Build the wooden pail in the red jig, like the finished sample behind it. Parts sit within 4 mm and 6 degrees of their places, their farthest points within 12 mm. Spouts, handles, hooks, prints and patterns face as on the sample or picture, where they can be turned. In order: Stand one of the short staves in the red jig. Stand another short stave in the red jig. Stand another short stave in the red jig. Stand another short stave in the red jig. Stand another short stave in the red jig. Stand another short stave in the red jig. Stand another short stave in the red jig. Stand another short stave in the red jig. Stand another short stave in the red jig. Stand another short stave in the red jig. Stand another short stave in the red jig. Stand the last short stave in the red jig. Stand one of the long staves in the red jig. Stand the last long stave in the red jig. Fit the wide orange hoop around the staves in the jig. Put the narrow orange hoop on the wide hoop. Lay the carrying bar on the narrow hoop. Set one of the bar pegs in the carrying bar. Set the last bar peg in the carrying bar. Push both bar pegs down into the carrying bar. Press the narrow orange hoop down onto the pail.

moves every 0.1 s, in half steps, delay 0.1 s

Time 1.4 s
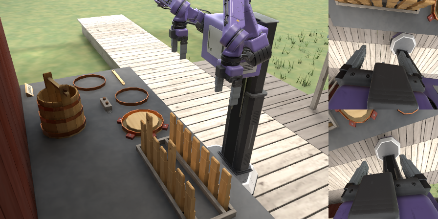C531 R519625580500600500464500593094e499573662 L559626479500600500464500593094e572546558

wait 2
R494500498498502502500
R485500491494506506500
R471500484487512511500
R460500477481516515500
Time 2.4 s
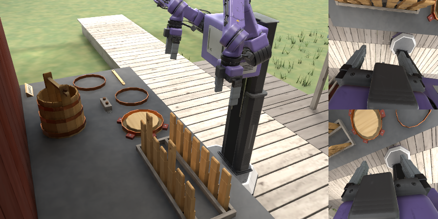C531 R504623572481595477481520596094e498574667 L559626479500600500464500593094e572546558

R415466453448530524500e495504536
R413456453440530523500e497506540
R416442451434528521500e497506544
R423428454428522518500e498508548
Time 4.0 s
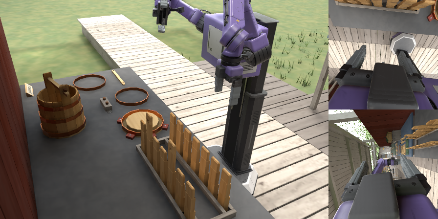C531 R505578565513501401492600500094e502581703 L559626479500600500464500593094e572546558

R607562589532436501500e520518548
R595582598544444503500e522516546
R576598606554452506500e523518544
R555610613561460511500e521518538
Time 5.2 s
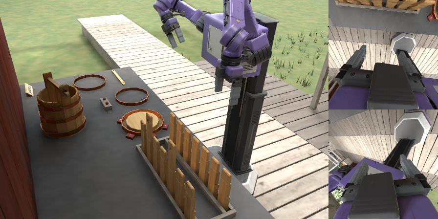C531 R518628624536586465466547582094e514592725 L559626479500600500464500593094e572546558

R439546591547520534500e515514517
R441534584541520533500e513512515
R446524574536518531500e511512513
R451516562528516526500
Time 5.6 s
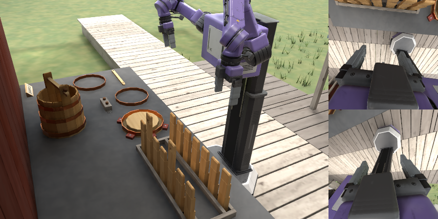C531 R507635640515598487471517594094e517595728 L559626479500600500464500593094e572546558

R458512551522514522500
R467508539519512520500
R476504530513510515500
R484502519509506511500
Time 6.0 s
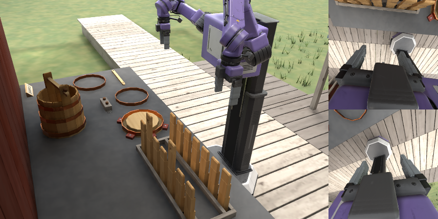C531 R500637648502600498478502597094e518596729 L559626479500600500464500593094e572546558

hold
hold
hold
R500498500
L502502504502502498500
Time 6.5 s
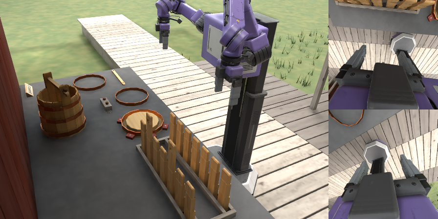C531 R499637649500600500479500598094e519596730 L559626479500600500464500593094e572546558

L503510512506508494500
L506520525513518489500e503498490
L511532539520532479500e505498484
L520540556528546472500e510496479
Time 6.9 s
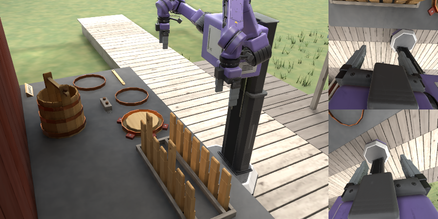C531 R499637649500600500479500598094e519596730 L560629483507600506473496596094e573545557

L527544568537560465500e508498473
L532540575543574459500e511496465
L536530573548586456500e513496459
L539518563552598452500e516496455
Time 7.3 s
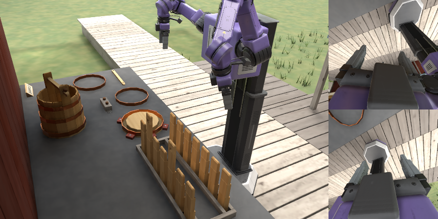C531 R499637649500600500479500598094e519596730 L565636496537591521512473595094e574545551

L536504549552610450500e518498453
L526490528552618450500e520500449
L505480508546624451500e522502446
L476482496538620457500e521508437
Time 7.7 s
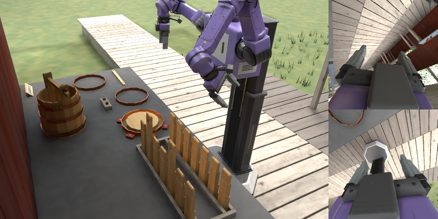C531 R499637649500600500479500598094e519596730 L570636503574567505555436554094e578545542

L444498500528610472500e518516425
L419516514521592490500e517526411
L403526530515578507500e518534403
L396522544510564523500e520542401
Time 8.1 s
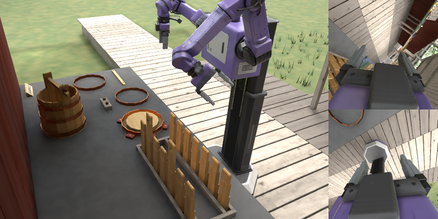C531 R499637649500600500479500598094e519596730 L557637504572561467566425504094e581549527

L395516556511550539500e524550402
L400512570514528553500e528560402
L411508581519502562500e528568404
L425502584525478564500e529574410
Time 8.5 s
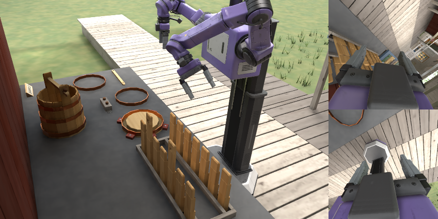C531 R499637649500600500479500598094e519596730 L539639516543580458583447483094e585558510

L438490579531462561500e533576418
L449478566534456555500e536576429
L458468551532454549500e537570441
L467464535529456540500e536562453
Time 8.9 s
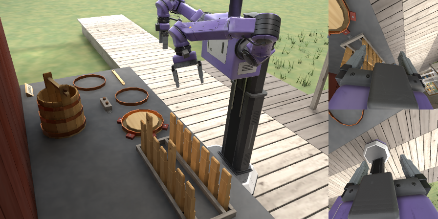C531 R499637649500600500479500598094e519596730 L528635528518597482598482498094e591571497

L474466522526462532500e533552465
L481470513520468526500e528542474
L486476505515476517500e522530482
L492484503509484511500e513518489
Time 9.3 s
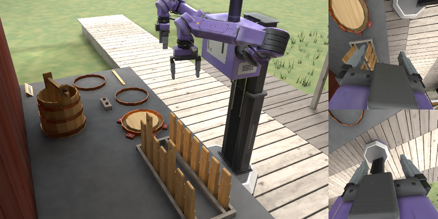C531 R499637649500600500479500598094e519597730 L524629531501600498598499519094e596579492

L496492502506492504500e506510494
hold
hold
hold
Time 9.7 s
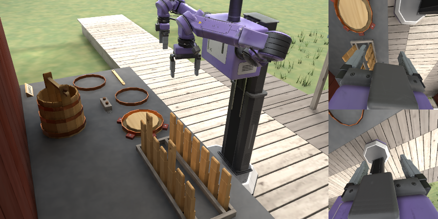C531 R499637649500600500479500598094e519597730 L524629531500600500598500521094e597581491

hold
B506500505
B519500517
B535501531
L491504493 B547502542
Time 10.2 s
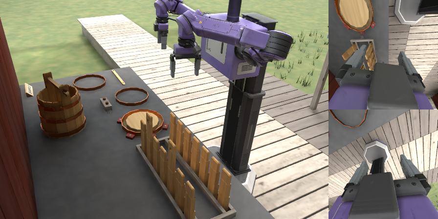C531 R490637640499600499473500596094e507597723 L522628524500600499596500527094e596581488

R489504489 L491506491 B555502548
B559503550
B557503549
B549502543
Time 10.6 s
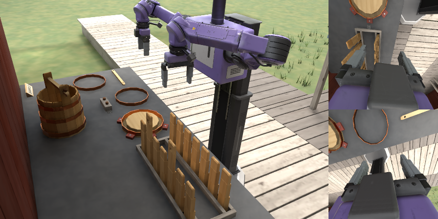C531 R468637615500600500461500592094e471596698 L514629505501600500592499539094e594581479

B537501531
B523501519
R505498508
L505494508
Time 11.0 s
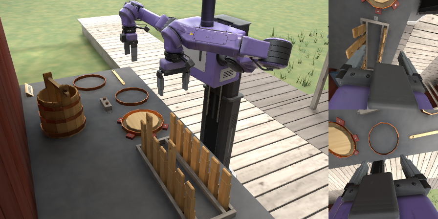C531 R458638602500600500455500589094e457596686 L511629495501600500589499545094e593581475

hold
hold
hold
hold
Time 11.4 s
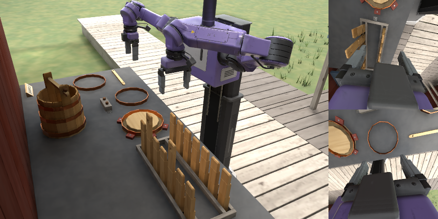C531 R459637603500600500455500589094e457597686 L512628496500600500589500545094e593581475

hold
hold
hold
hold
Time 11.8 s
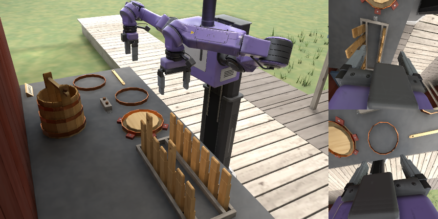C531 R459637604500600500455500589094e457596686 L512628496500600500589500545094e593581475

L498502498
hold
L502502500500500500490
L502510502
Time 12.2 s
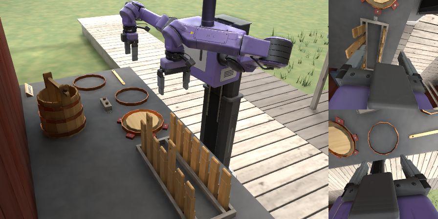C531 R459637604500600500455500589094e457597686 L512629496500600500589500545084e593581475

L500526502500500500471
L500550500
L500572498500500500477
L502592500
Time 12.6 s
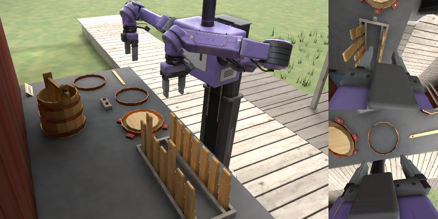C531 R459637604500600500455500589094e457597686 L512638496501600500589499545033e593583474

L502598500
L502588500e497538486
L500574500
L500560502
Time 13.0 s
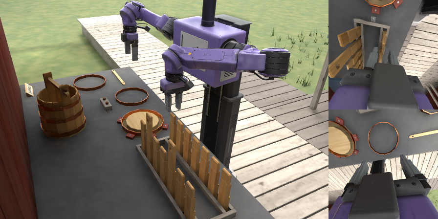C531 R459637604500600500455500589094e457596686 L512653496501600500589499545033e592590471

L500550502500500502497
L500538500
L500526500
hold
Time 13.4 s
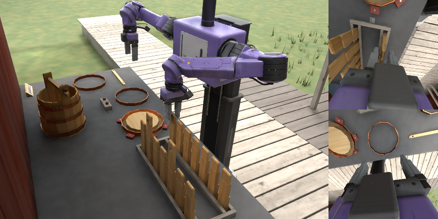C531 R459637604500600500455500589094e457596686 L512661496500600500589500545030e591592471

hold
L500500500
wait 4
L500500500500500500471
hold
